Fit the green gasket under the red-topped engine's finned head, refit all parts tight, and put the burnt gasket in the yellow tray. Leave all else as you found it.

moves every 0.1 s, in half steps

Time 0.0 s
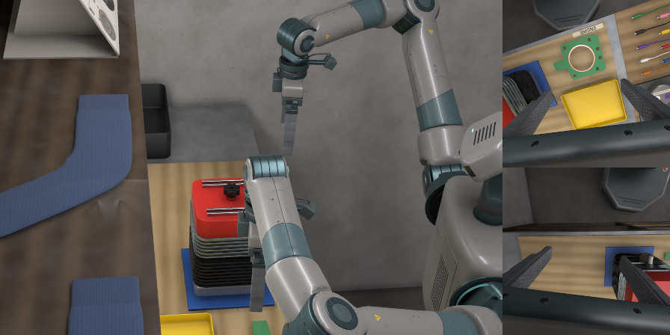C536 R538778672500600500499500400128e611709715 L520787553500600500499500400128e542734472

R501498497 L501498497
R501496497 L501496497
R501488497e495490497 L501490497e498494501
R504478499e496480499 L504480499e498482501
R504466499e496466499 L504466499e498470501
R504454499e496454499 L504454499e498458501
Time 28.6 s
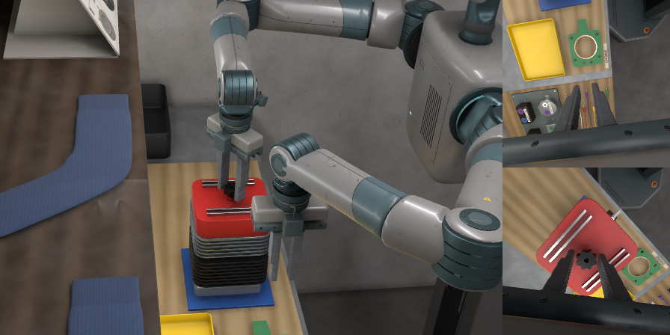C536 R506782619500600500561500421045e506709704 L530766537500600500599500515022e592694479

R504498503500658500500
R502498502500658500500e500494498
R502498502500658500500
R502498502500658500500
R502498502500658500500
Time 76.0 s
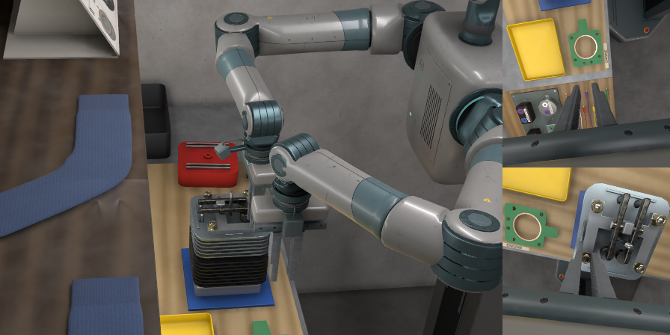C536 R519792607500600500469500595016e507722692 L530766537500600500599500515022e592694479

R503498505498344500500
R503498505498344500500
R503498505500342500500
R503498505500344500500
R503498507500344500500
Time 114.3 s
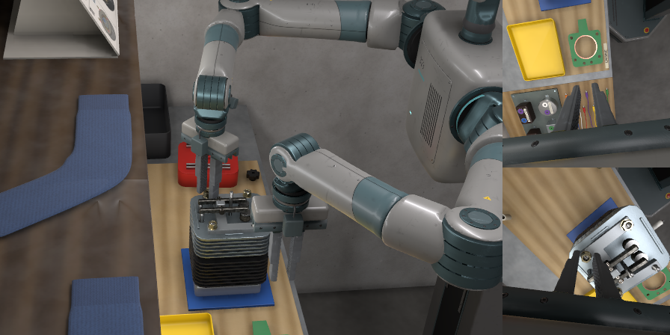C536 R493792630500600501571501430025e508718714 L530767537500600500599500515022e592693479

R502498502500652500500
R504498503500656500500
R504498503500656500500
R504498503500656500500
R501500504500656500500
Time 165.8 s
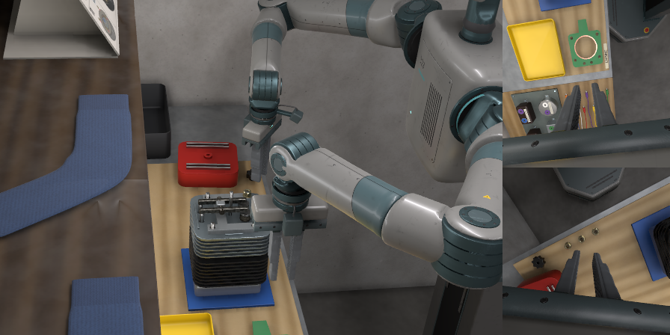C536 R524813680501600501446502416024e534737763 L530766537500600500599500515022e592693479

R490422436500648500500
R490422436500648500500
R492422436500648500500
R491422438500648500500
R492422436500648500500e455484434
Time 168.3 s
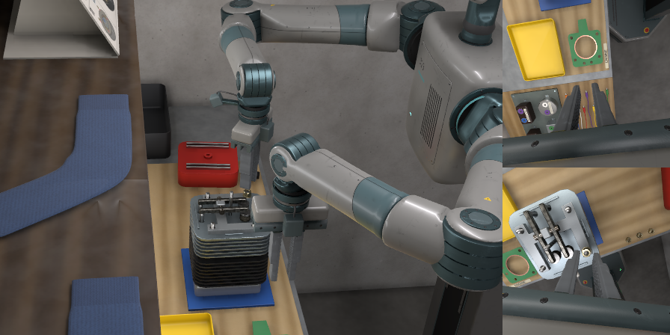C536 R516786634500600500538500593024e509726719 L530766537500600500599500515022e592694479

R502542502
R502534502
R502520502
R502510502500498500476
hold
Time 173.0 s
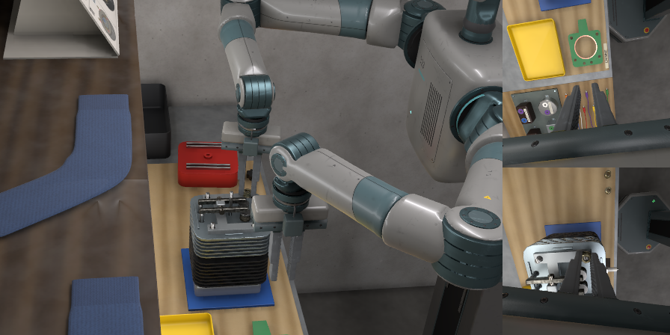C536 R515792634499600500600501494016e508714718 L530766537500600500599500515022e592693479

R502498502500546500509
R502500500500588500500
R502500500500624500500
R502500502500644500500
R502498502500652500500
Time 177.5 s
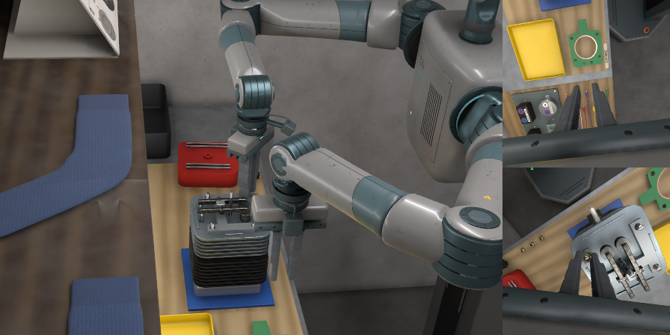C536 R515792634500600501458500409016e509720718 L530766537500600500599500515022e592693479

R502498500500344500500
R502498500500344500500
R502498500500344500500e498486498
R502498500500344500500
R502498500500344500500
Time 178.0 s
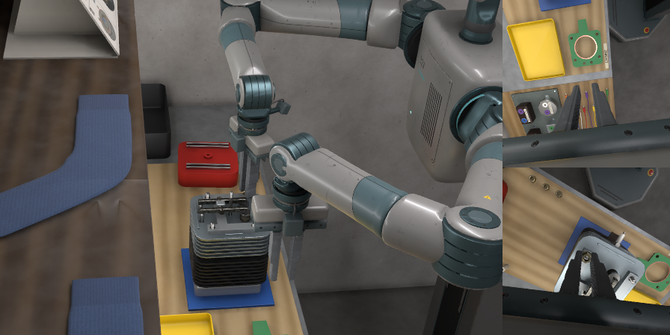C536 R515792634499600500557501418016e508717718 L530766537500600500599500515022e592693479

R502498500500344500500
R502498502500344500500e500488502
R502498502500368500500
R502498502500412500500
hold
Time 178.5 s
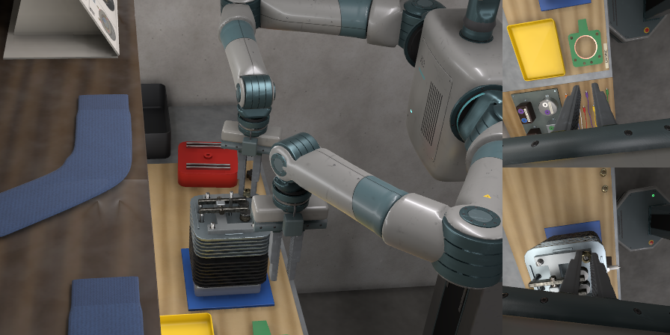C536 R515792634499600500599501490016e508715718 L530766537500600500599500515022e592693479

hold
hold
hold
hold
R502498502500546500510
R502498502500592500509
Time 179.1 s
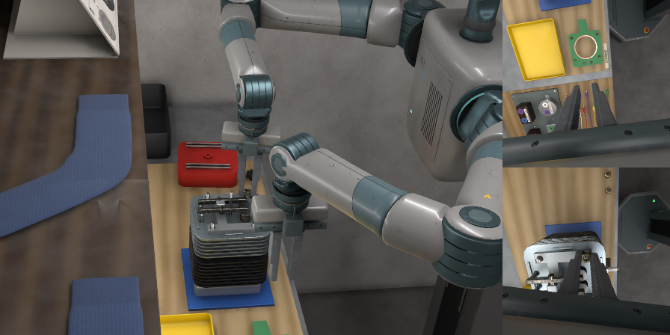C536 R515792634499600500600501490026e508715718 L530766537500600500599500515022e592693479

R502498502500632500500e500508502
R502498502500648500500
R502500502500654500500
R504498503500656500500
R504500503500656500500
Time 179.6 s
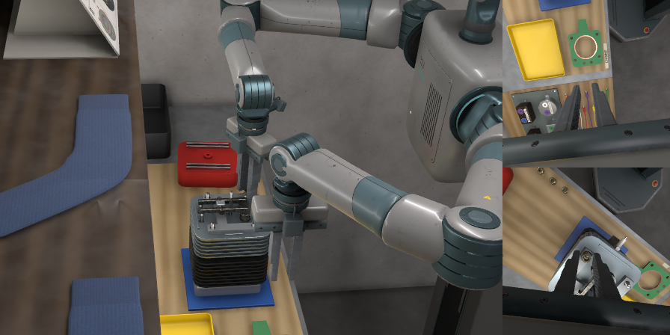C536 R515792634500600501551501414025e508717718 L530766537500600500599500515022e592693479

R504498503500656500500e501516504
R502500502500656500500
R502498502500656500500
R502500502500656500500e501514504
R502498502500656500500
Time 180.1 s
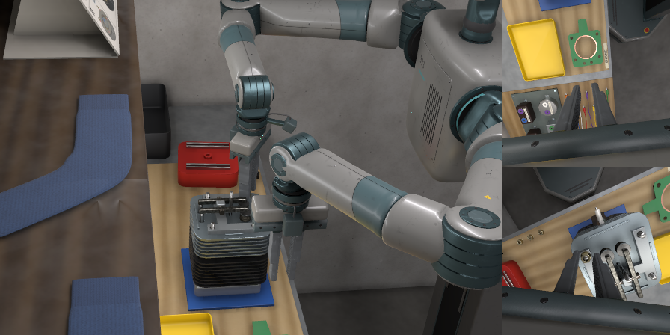C536 R515792634500600501452501412025e509720718 L530766537500600500599500515022e592693479

R502498502500656500500
R502498502500654500500
R502498502500654502500
R502498502500656502500
R504498503500656500500e502514500
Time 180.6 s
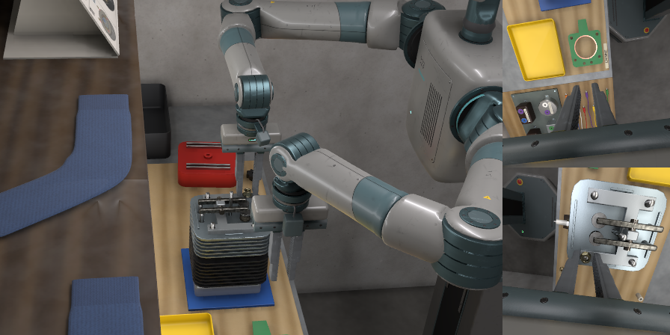C536 R515792634500600500400500497025e509723719 L530766537500600500599500515022e592693479

R504500503500656500500
R504500503500656500500
R502498502500656500500
R502498502500656500500
R502498502500656500500
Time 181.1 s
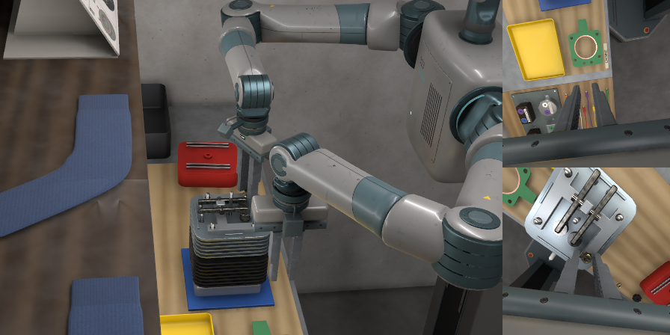C536 R515792634500600499447501585025e510726719 L530766537500600500599500515022e592693479

R502500502502656500500e502518500
R502498502502656500500
R502498502502652500500
R502498502500618500500
R502498502500570500475
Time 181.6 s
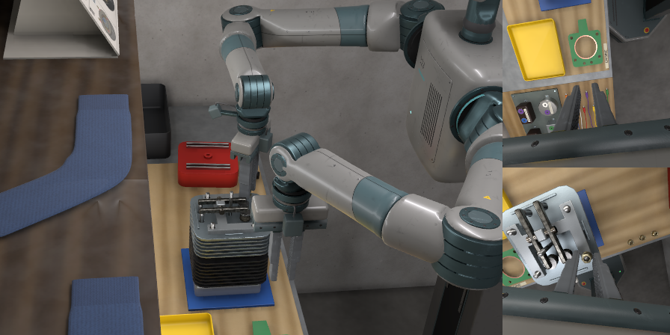C536 R515792634500600500543500590025e510730718 L530766537500600500599500515022e592693479

R504498503500496500500
R504498503500428500500
R502498500500380500500e496480501
R502498500498356500500
R502498500498348500500
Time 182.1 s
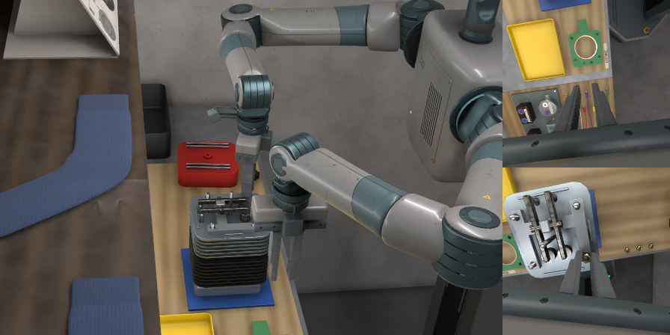C536 R515792634500600500517500599016e510728718 L530766537500600500599500515022e592693479

R502498500498346500500
R502498500498344500500
R502498500498344500500
R502498500498344500500e498482502
R502498502498344500500
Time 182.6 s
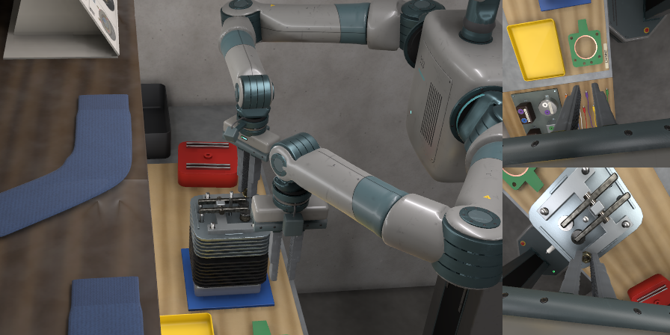C536 R515792634500600500418500557016e509725718 L530766537500600500599500515022e592693479

R502498502498344500500
R502498502498344500500
R502498502498344500500
R502498502500344500500e497478495
R502498502500344500500
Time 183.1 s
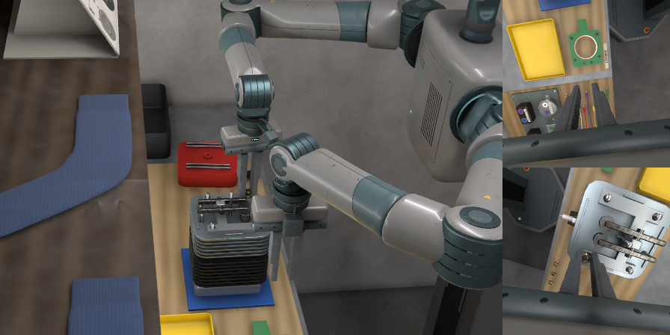C536 R516792634500600500409500458016e509722718 L530766537500600500599500515022e592693479

R502498502500344500500
R502498502500344500500
R502498502500344500500
R502498502500344500500
R502498500500344500500
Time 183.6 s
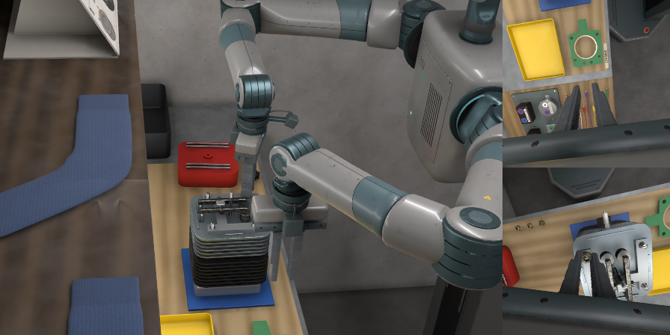C536 R516792634500600501480500402016e509719718 L530766537500600500599500515022e592693479

R502498500500344500500e498484500
R502498500500344500500
R502498500498344500500
R502498500498344500500
R502498500498344500500
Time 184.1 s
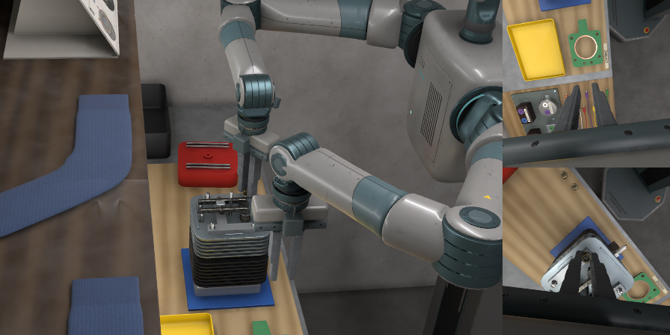C536 R516792634500600500581501441016e508716718 L530766537500600500599500515022e592693479

R502498500500372500500
R502498500500418500500
R502498500500460500500
hold
hold
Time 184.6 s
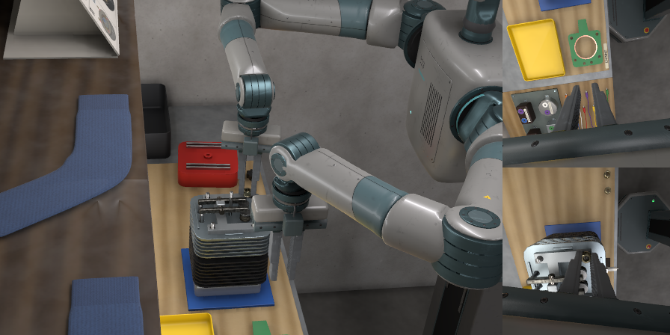C536 R515792634500600500600500494016e508715718 L530766537500600500599500515022e592693479

hold
R502498500500508500510
R502498500500546500509e500502502
R502500502500592500500
R501500504500628500500
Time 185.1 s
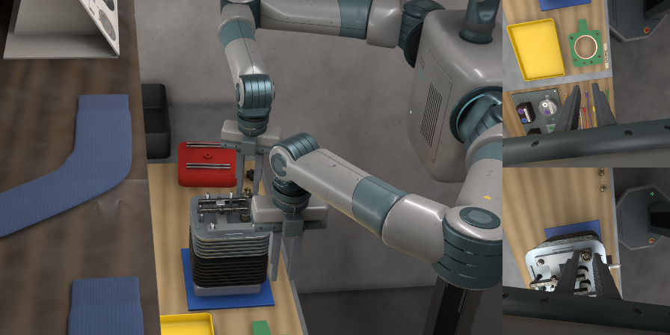C536 R515792633500600500597500477025e508715718 L530766537500600500599500515022e592693479

R501500504500646500500e500508500
R501498504500652500500
R502498502500656500500
R502496502500656500500
R504498503500656500500
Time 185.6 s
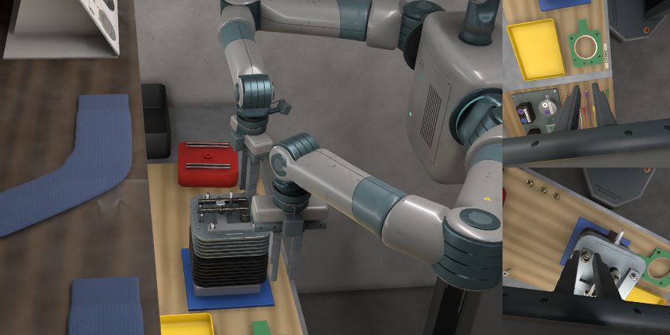C536 R515792634500600500543500410025e508717718 L530766537500600500599500515022e592694479

R504498503500656500500
R504500503500656500500
R502500502500656500500
R502500502500656500500
R502498502500656500500
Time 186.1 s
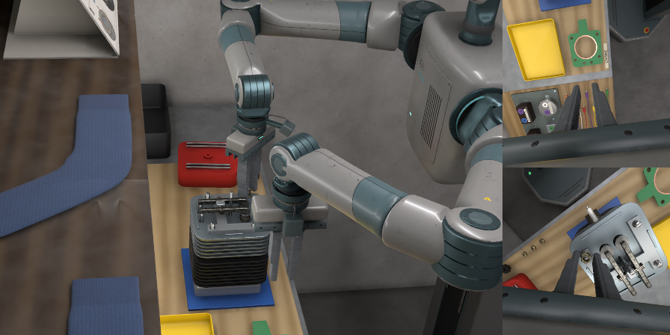C536 R515792634500600500435500424025e509720718 L530766537500600500599500515022e592694479

R502498502500656500500e502510500
R504498503500656500500
R502498502500656500500
R502500502500656500500
R502498502502656500500
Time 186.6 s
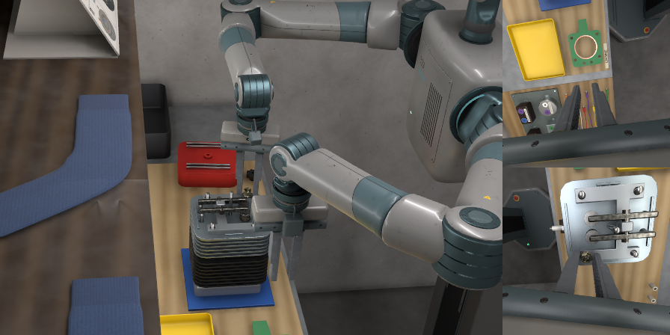C536 R515792634501600500401501517025e509723719 L530766537500600500599500515022e592693479

R502500502502656500500
R502498502502654500500
R502498502500654500500e502514498
R504498503500656500500
R504498503500656502500
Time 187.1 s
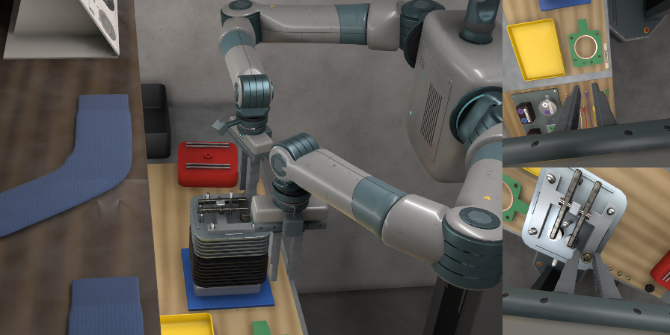C536 R515792634501600500464500593025e510726719 L530767537500600500599500515022e592693479

R502498502500656500500
R502498502502652500500
R502500502500618500500
R502500502500570500475
R502500502500496500500
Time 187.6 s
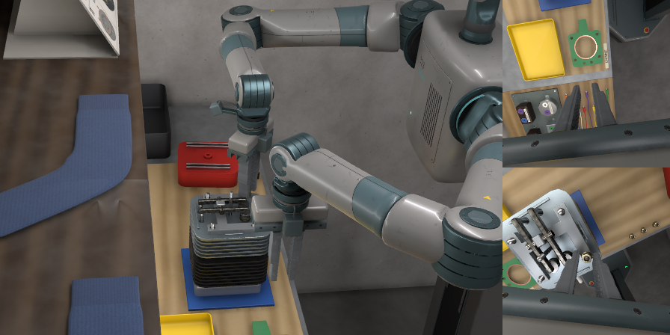C536 R515792634500600500550500586018e510730719 L530766537500600500599500515022e592693479

R502498502500430500500
R502498502500380500500e496480497
R502498502500356500500
R502498500498348500500
R502498500498346500500
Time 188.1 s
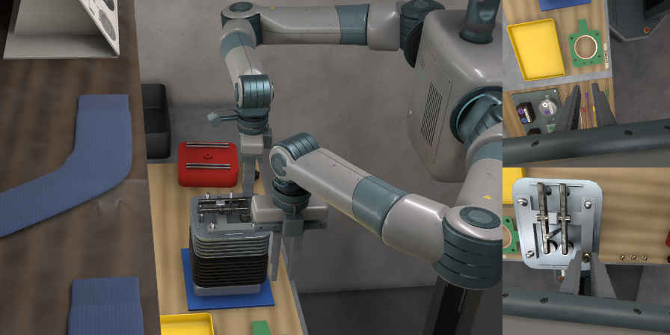C536 R516792634501600500486500599016e510727719 L530766537500600500599500515022e592693479

R502498500498346500500
R502498500498344500500e496478497
R502498500498344500500
R502498500498344500500
R502498500498344500500
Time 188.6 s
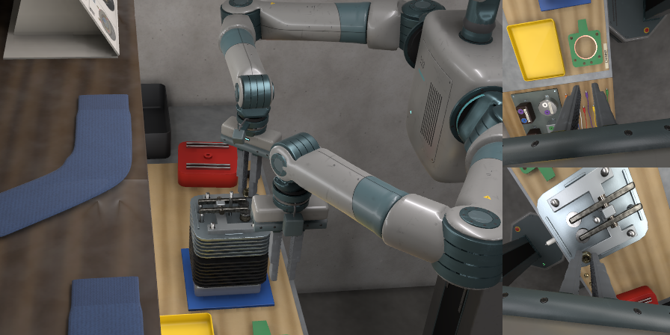C536 R516792634500600501408500538016e509723718 L530766537500600500599500515022e592693479

R502498500498344500500
R502498500498344500500
R502498500498344500500
R502498500498344500500e498480498
R502498500498344500500
